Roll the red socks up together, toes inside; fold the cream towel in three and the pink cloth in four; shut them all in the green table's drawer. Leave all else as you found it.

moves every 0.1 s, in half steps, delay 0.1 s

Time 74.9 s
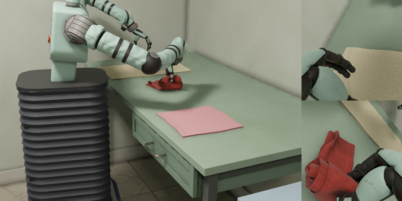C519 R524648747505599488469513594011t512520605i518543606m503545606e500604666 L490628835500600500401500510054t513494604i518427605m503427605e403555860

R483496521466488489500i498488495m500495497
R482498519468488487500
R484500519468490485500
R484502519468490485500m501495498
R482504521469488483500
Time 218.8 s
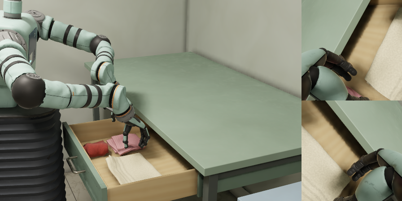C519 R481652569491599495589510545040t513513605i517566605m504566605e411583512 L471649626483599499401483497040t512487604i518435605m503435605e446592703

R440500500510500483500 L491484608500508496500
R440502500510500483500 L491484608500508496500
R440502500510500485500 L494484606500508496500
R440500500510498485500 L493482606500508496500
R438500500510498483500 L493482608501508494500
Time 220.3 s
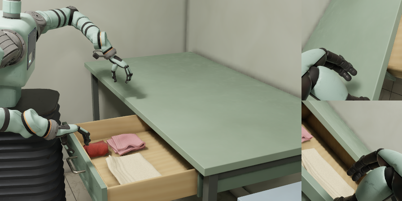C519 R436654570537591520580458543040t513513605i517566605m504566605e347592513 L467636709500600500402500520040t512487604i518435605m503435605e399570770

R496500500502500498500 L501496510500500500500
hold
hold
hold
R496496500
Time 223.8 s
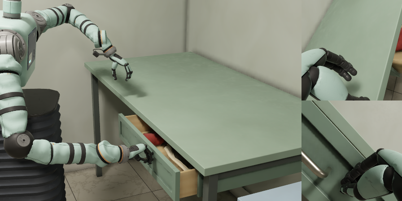C519 R501682598553580529570439538000t513535605i518543606m504539604e402637544 L467635711500600500402500520040t512487604i518435605m503435605e398569770

R558494526
R533494515 L498498500
R514496505
hold
R498496500
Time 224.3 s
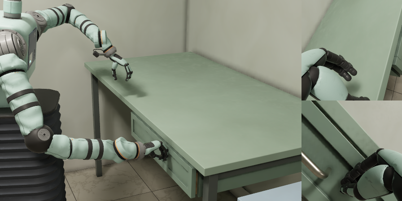C519 R511682602553580529570440538000t513535605i518543606m504540604e410636548 L467636711500600500402500520040t512487604i518435605m503435605e398569771

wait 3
R500498500
R502498500
R506498503
R508498503
R506498503
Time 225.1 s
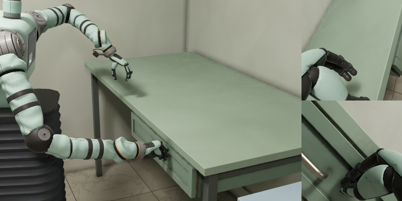C519 R511682602553580529570439538000t513535605i518543606m504539604e411636549 L467635711500600500402500520040t512487604i518435605m503435605e398569770

R506498503
R506498503
R506498503
R508498503
R500498500500500500500
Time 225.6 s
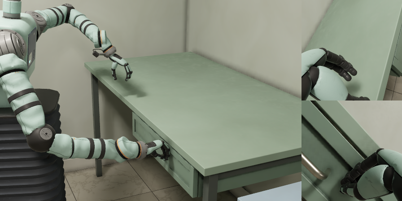C519 R512681602553579529570439537000t513535605i518543606m504538604e412636550 L466635711500600500402500520040t512487604i518435605m503435605e398569770

hold
hold
hold
hold
hold
R483496492
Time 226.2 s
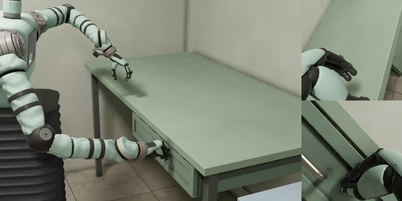C519 R512682602554579529570439537000t513535605i518543606m504538604e412636550 L467635711500600500402500520040t512487604i518435605m503435605e398569770

R462494482t500499500i500502500m499507502
R442490474t499488500i501514501m499512501
R433486471t499479500i501519500m500520501
R431476471t500480500i499518500m500521500
R433468471i499511499
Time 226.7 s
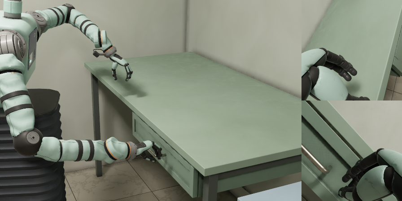C519 R499679597553580529570439538022t512522605i519558606m503555606e398635539 L467636711500600500402500520040t512487604i518435605m503435605e398569771

R436462474
R440460474m500502500
R452466479i500501500
R465474486
R481486492
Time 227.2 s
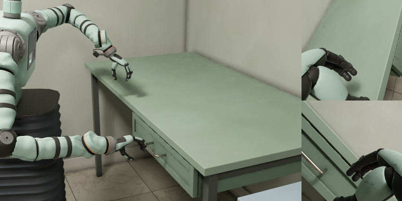C519 R485671591553580529570439538040t513513605i518565605m503566605e387631530 L467636711500600500402500520040t512487604i518435605m503435605e398569770

hold
hold
hold
R498496500
hold
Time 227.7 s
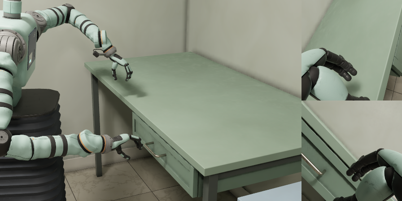C519 R483669590553580529570439538040t513513605i518565605m503566605e385630529 L467636711500600500402500520040t512487604i518435605m503435605e398569770

hold
hold
hold
hold
hold
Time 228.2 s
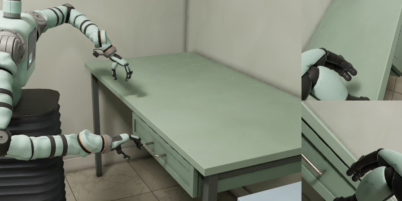C519 R483669590553579529570439538040t513513605i518565605m503566605e385629528 L467636711500600500402500520040t512487604i518435605m503435605e398569770

done
